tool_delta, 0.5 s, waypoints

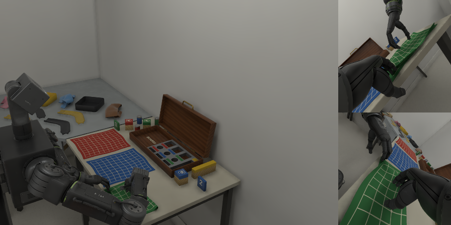R -171 1008 1226, -2 100 5, -43 -5 90, 47, tips 12 10 105, 18 69 105, 3 69 106, -10 69 102, -23 72 92. L -317 1037 1276, 37 93 10, -89 38 -24, 50, tips 12 -8 105, 18 -71 105, 3 -70 105, -11 -71 102, -24 -73 92. Base. Camera 1048, 1 42 91, 100 -2 0

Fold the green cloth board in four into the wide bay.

R494509521507501478519t500490500i500510500m500510500r500510500l500508498 L500500500500500500501t500500500i500500500m500501500r500500500 B500500500
